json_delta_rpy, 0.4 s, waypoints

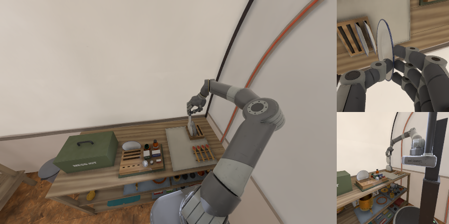R 671 -250 350, 24 23 -94, 30 91 30, 0, tips 0 -12 175, 30 8 177, 0 11 178, -30 8 177. Base. Camera 22 133 959, 74 -21 -64, -27 -96 0

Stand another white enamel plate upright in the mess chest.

{"arm": {"position": {"x": -19.4, "y": 148.2, "z": 4.8}, "rotation": {"roll": 3.0, "pitch": -0.5, "yaw": -20.4}, "thumb": {"thumb_x": 0.0, "thumb_y": 15.6, "thumb_z": -7.1}, "index": {"index_x": 0.0, "index_y": -7.4, "index_z": -3.1}, "middle": {"middle_x": 0.0, "middle_y": -12.0, "middle_z": -6.0}, "ring": {"ring_x": 0.0, "ring_y": -7.2, "ring_z": -3.1}}}
